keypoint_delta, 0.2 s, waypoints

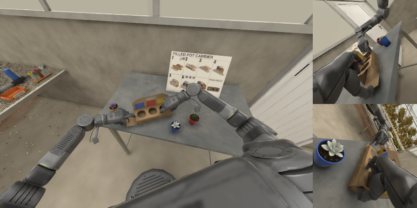R 71 544 408, -17 96 21, -94 -10 -32, 42, tips 15 7 118, 15 84 119, 6 44 74, -10 40 66, -21 39 59. L -157 547 340, 55 77 34, -76 62 -18, 46, tips 15 -3 119, 15 -85 119, 6 -44 74, -10 -40 66, -21 -39 60. Base. Head -19 49. Camera 596, 0 76 65, 100 0 0

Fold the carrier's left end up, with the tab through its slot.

R500508499506501501498500498t500500500i502504502m500500499r500499500l500500500 L525471508509493501496502497t499492498m500500500l500500500 B500500500
